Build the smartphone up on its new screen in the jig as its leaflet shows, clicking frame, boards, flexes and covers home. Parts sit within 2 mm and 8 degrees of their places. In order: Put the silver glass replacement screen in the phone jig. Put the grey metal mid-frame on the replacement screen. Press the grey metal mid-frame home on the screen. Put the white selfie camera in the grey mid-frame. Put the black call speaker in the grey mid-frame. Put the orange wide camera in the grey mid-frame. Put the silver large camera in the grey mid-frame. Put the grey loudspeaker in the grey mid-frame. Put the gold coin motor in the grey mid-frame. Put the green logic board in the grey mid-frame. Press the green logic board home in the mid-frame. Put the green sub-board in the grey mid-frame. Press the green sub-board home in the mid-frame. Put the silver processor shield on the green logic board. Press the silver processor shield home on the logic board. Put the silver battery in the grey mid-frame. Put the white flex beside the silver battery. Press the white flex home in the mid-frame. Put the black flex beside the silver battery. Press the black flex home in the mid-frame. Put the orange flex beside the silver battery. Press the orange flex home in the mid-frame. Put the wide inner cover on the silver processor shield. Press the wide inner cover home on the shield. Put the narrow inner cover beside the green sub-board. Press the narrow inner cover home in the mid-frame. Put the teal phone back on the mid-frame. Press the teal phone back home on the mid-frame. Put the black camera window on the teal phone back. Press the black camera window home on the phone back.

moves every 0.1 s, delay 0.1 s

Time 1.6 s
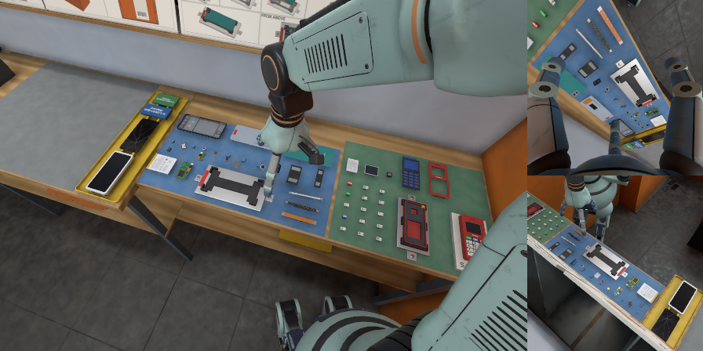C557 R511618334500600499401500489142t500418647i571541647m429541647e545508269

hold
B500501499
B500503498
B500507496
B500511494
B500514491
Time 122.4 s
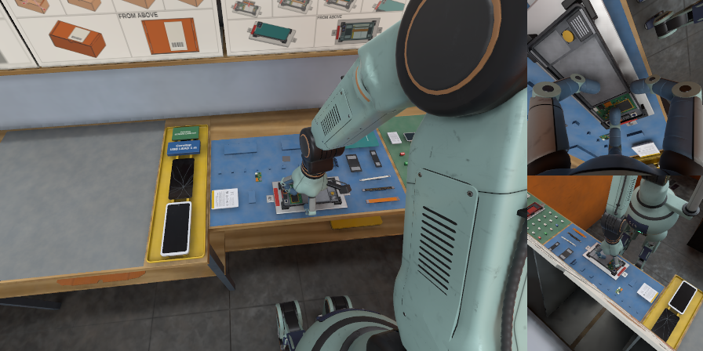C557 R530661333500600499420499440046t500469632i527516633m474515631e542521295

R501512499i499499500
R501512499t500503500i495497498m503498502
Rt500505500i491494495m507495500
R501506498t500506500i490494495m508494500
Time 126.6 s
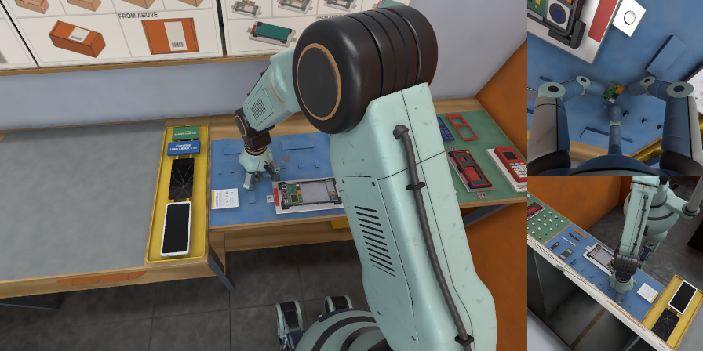C557 R495666354500600499401500490034t500475632i522513632m478513632e524537306

hold
Rt500505500i496498500
Rt500503500i496497500m504497500
Rt500499499i498499499m502499499
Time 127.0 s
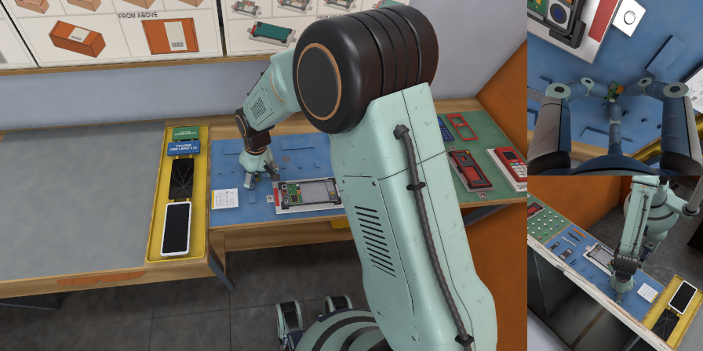C557 R495666354500600499401500490026t500480633i519511633m481511633e524537306

R500501500t500501498i495497497m505497497
hold
Rt500503499
Rt500502499i499499499m503498499
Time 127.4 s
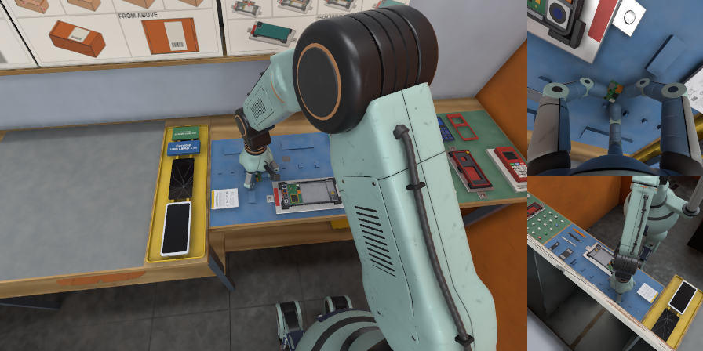C557 R495666354500600499401500490025t500479632i517510632m483511632e524537306

hold
Rm502497499
R500498500
R501494499
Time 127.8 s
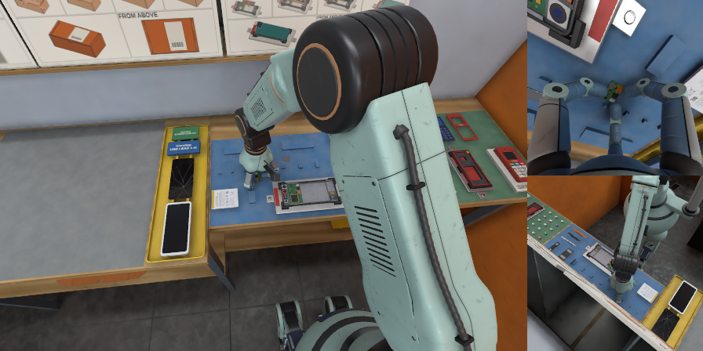C557 R495666354500600499401500490025t500480632i517510632m483511632e524537306

R506489498
R517484497
R530483494500501500500
R541486491
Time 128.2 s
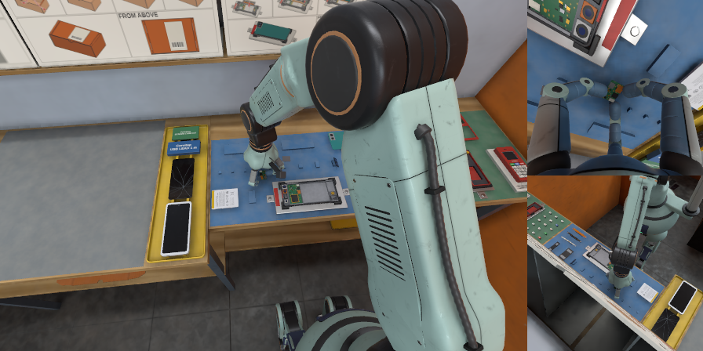C557 R500661353500600499401500490024t500479632i517510632m482510632e527533304

R549491490500501500500
R552496490
R552499490500501499500t500503499i499498499m503497498
R552500489i499498500m502497498
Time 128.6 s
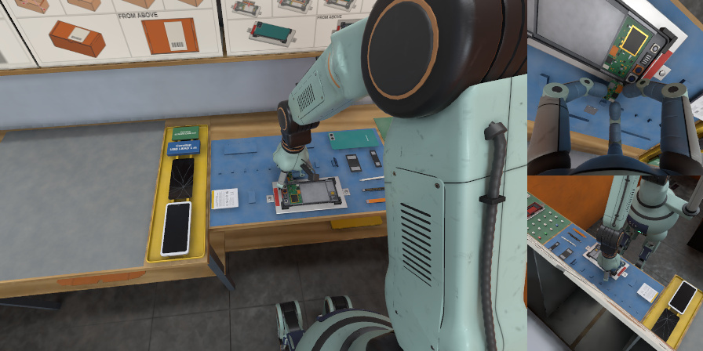C557 R521658349499600499400499491024t500479632i517510632m482510632e537526299

R551501489499502499500m503497498
R550501490t500504498i499497499m503496498
R542502491500501499500i498497499m504496498
R530503494
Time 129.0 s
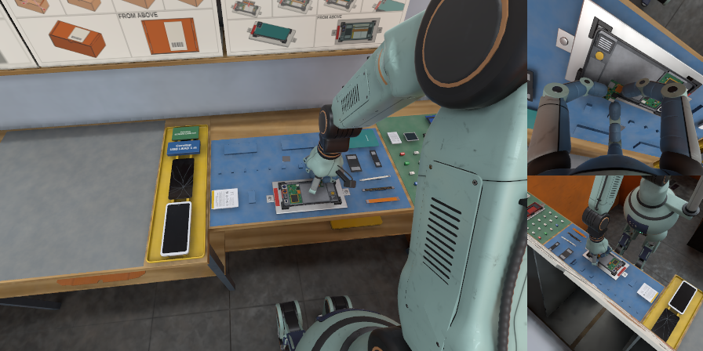C557 R543658344499600499400499494024t500479633i517510632m483510632e547523297

R517503497t500503498i499498499m503497498
R507502498m502497498
Ri500498499
Rt500504498
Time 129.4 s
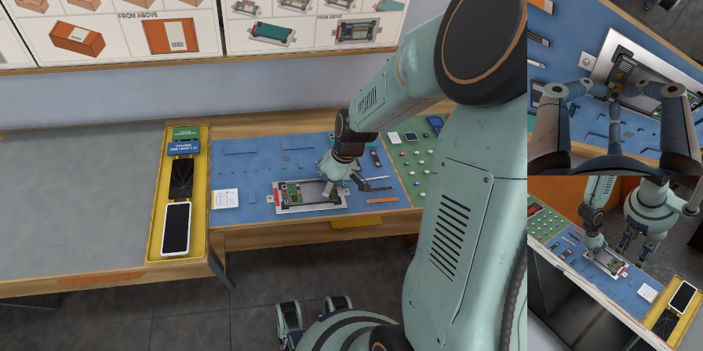C557 R549659343500600499400500494024t500479633i517509632m483509632e551522297

hold
R500501501
R501503501500499500500
R501503501
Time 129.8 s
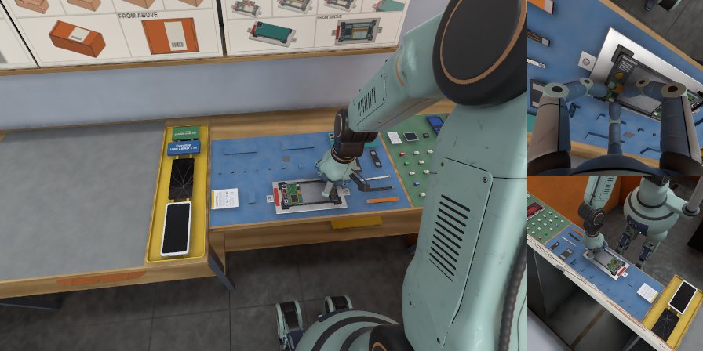C557 R549659343500600499400500494024t500479633i517509632m483509632e551522297

R500503501500499500500
hold
R500501500
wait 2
Rt500502499i500499500m501499499
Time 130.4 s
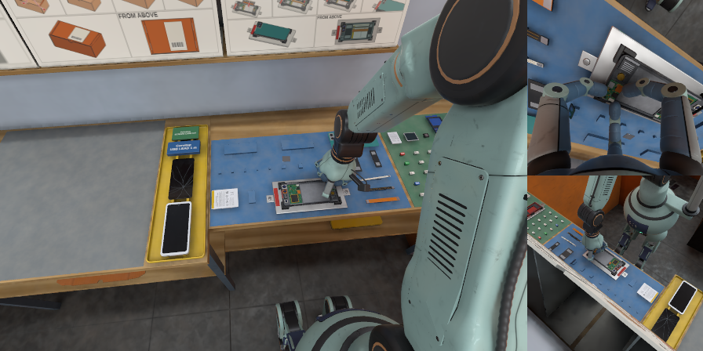C557 R550660343500600499400500492024t500479633i517509632m483509632e551523298

Rt500501500i500499500m500499500
Rt500498500i502501500m498501500
Rt500495500i504502500m496502500
hold
hold
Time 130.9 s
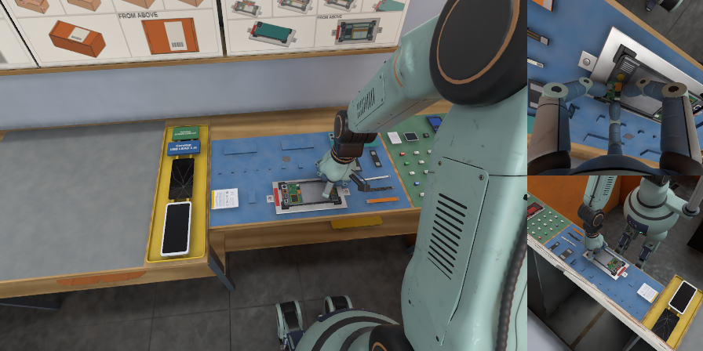C557 R550660343500600499400500492026t500478633i518510632m482510632e551523298

hold
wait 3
Rm499501500
R500498500
R500497500
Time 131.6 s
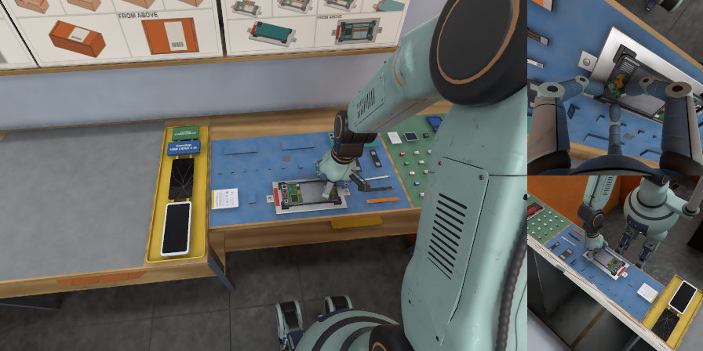C557 R550660343500600499400500492034t500474633i521511632m479512632e551523298

R500496500i500501500
R504496505t500501500
R511497515i501501500
R513499518
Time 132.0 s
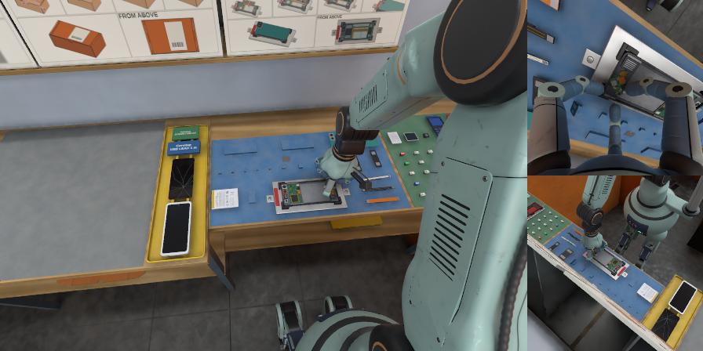C557 R551659345500600499400500492034t500474633i521512632m478512632e551522298

R507500511
Rm500500501
R500500500
hold
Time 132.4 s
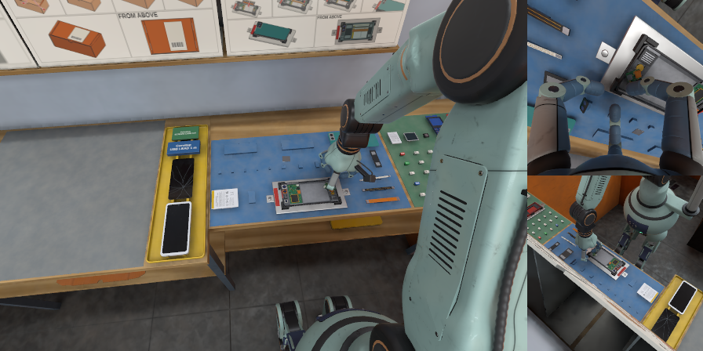C557 R553659349500600499400500492034t500475633i522513632m478512632e553524299

R500502500
R500505499
R500507499
R500507500
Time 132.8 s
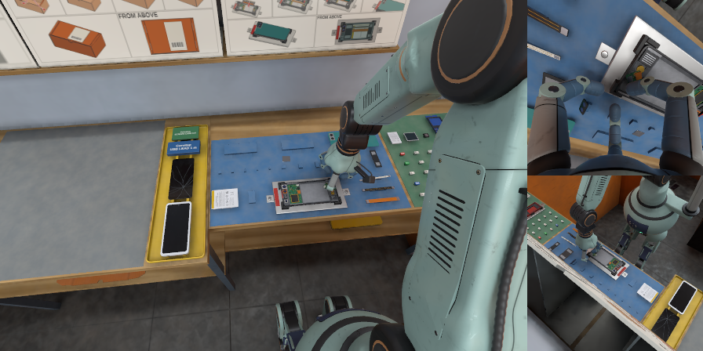C557 R554660349500600499400500492034t500475633i522513632m478512633e553525300

R500508500
R500511500i500500502
R501513501i501501504
R501513502i502501507
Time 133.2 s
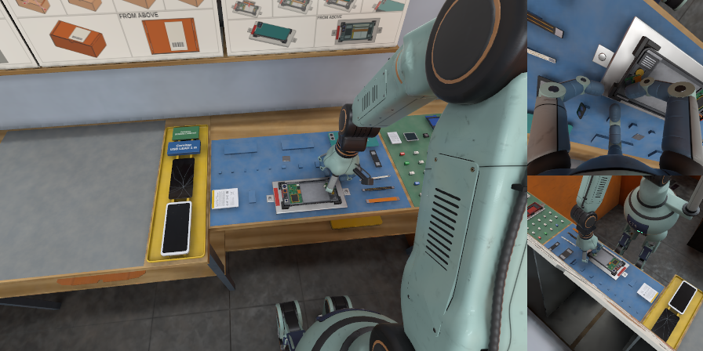C557 R553662349500600498400500492033t500475633i521512627m478512633e553526302

R501513502i502502509
Ri503502511
R502508503i504503513
R502500503i505504514
R502494502i506504514
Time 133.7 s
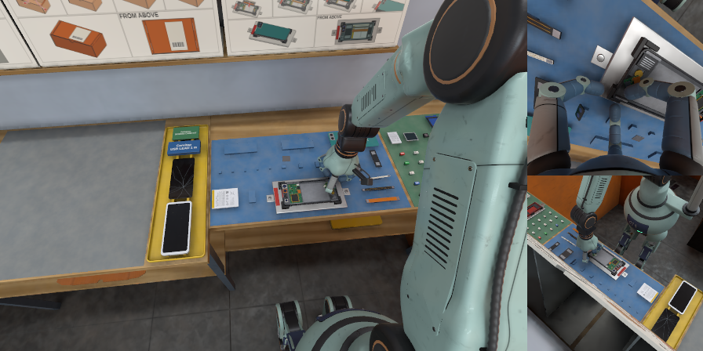C557 R553662349500600497400499493033t500475633i520511626m478512633e553526303

R501493501i506504511
R500494500i506504507
Ri505504503
R500498500i499500496
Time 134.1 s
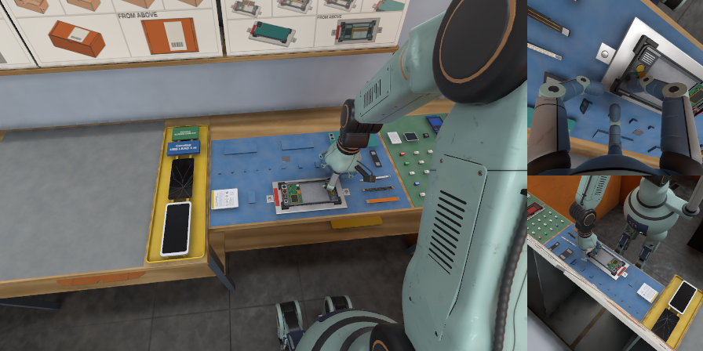C557 R553659349500600498400500492035t500475633i523513639m478512633e552524299

Ri497498493
Ri497497494
R500499500500499500500t500505500i504501496m505497500
R499495499501497499500t500504500i494496498
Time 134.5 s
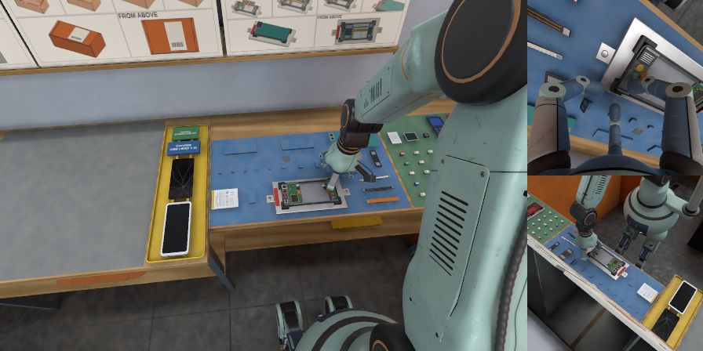C557 R553658349500600499400500492035t500475633i523513634m478512633e553524299

R498491498501494498500t500504500i494497499m505497500
R496490495501490498500t500503500i495497500m505497500
R494492494501488497500t500503500i495498500m505497500
R493496494501488497500t500503500i495498500m505497500
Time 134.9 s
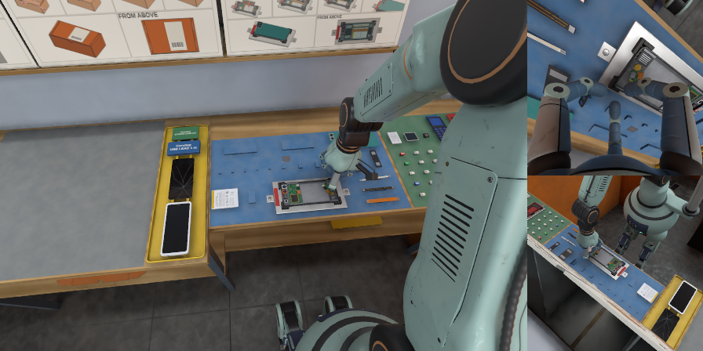C557 R553655348502600500401502486025t500479633i519511633m483510633e552521296

R493499493501488497500t500503500i495497500m505497500
R494500493501487497500t500504500i495497500m505498500
R494500493501487496500t500504500i495497500
R493500493501488496500t500505500i495497500
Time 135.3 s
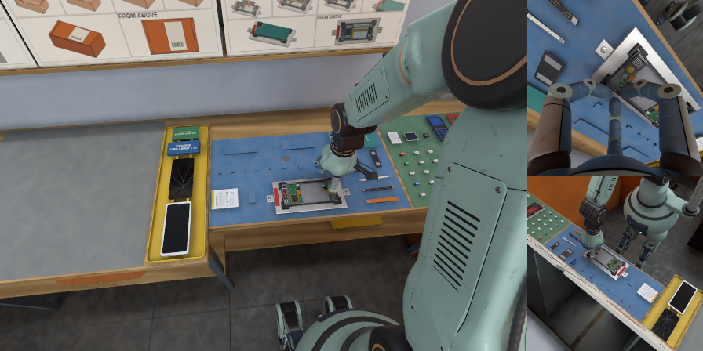C557 R550654345506600503407507465013t500484633i514508633m490506633e549519293

R494500493501489497500t500505500
R496500496501490497500t500502498i496498497m504497497
R498500498500493498500t500507495i490494492m509494492
R499501498500496499500t500501500i500499500m499500500
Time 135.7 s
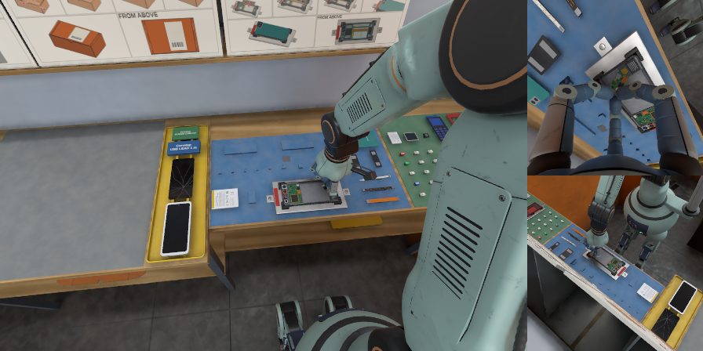C557 R548654343511599506414512450004t500489633i509505633m492505633e547518291

Ri501501502
Ri502502502
hold
hold
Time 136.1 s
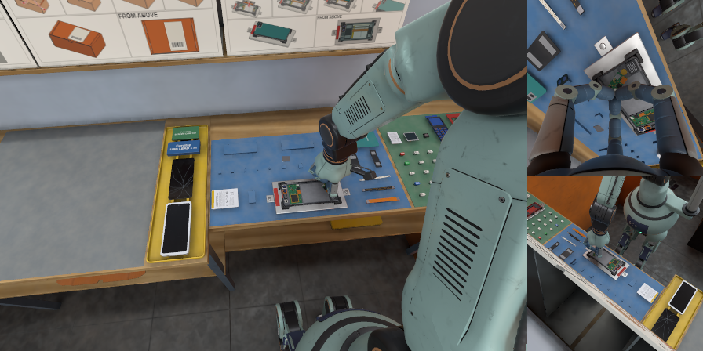C557 R547654342511599507416513447003t500490632i508505632m492505632e547518291

R500503500498501502500
R501506500497501504500
R502510499497501505500
R502511499497501506500
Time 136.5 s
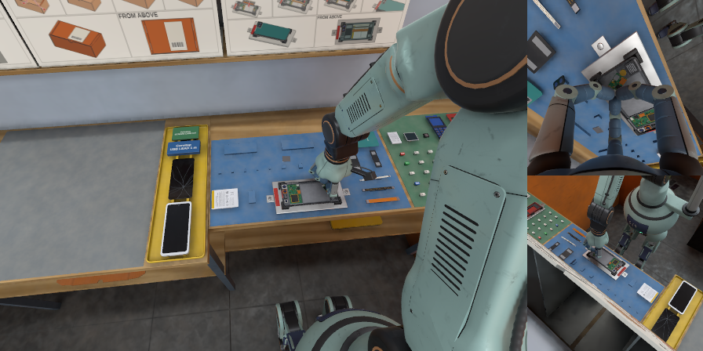C557 R548655342509600504415510447004t500490632i508505632m491505633e548519293

R501511499496501506500
R501508500497501505500
R501506500
R501505500
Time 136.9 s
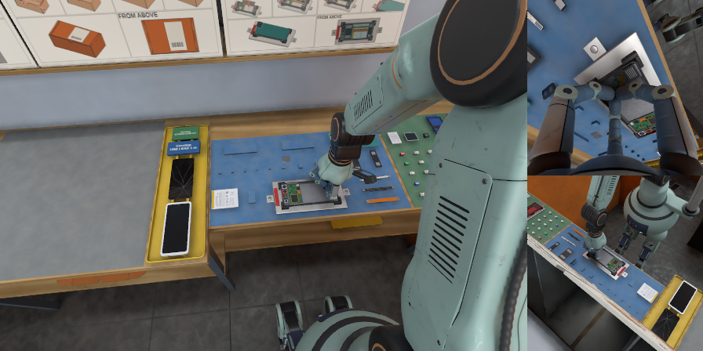C557 R548660341500600499414500449004t500490632i508505632m491505633e550522297

R500504499
hold
R500502500
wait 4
R500501500500503500500i501500501m500501501
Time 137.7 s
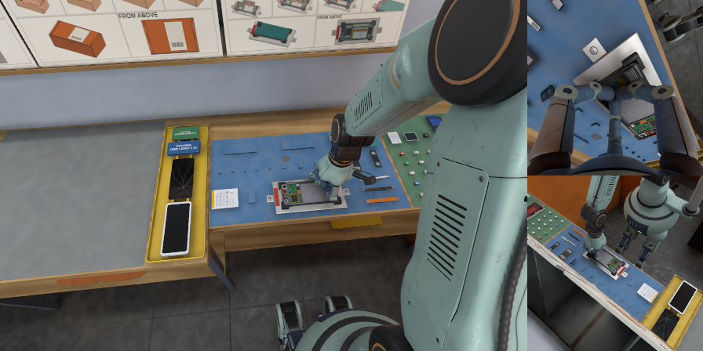C557 R548661342500600499414500449003t500490632i508505632m491505632e550523298

R501501501500506500500t500499501
R502501502499509500500
R503502502499512500500
R503502502500513500500m499500501
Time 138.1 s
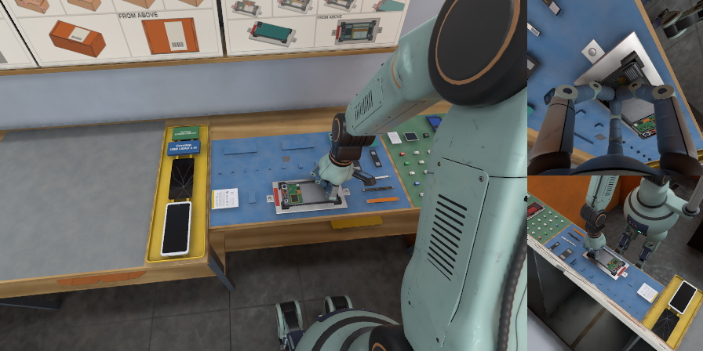C557 R548661342500600499410499456004t500490632i509505632m492506632e550523298

R503501502500514500500t500499501
R503501502500514500500m498499501
R503502503500513500500i500500501
R503502502500511500500m498499501
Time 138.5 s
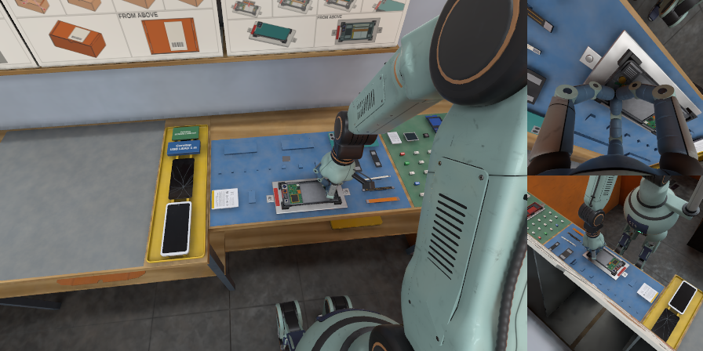C557 R550661342500600498403499474004t500490633i509505633m492506633e551523298

R503502502500510500500m498499501
R503502502500508499500
R502502501500506499500t500498502
R501502500500504500500
